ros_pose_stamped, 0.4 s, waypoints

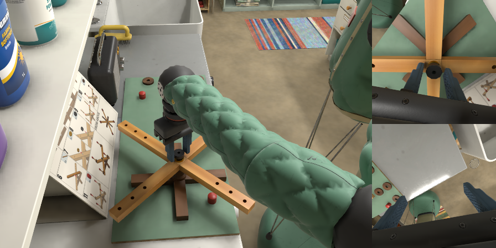R 733 -332 271, 0 0 -100, 0 -100 0, 110. L 564 404 120, 0 0 -100, 63 77 0, 39. Camera 399 1017 769, 17 -73 -66, -97 -24 1
right_pose: {position: {x: 0.7328, y: -0.3316, z: 0.2707}, orientation: {x: 1.000, y: 0.000, z: -0.001, w: 0.001}}
right_gripper: {position: 0.1100}
left_pose: {position: {x: 0.5636, y: 0.4044, z: 0.1201}, orientation: {x: 0.337, y: 0.942, z: 0.000, w: 0.001}}
left_gripper: {position: 0.0390}

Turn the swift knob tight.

right_pose: {position: {x: 0.7327, y: -0.3321, z: 0.2705}, orientation: {x: 1.000, y: 0.000, z: -0.001, w: 0.001}}
left_pose: {position: {x: 0.5618, y: 0.4048, z: 0.1193}, orientation: {x: -0.016, y: 1.000, z: -0.001, w: -0.001}}
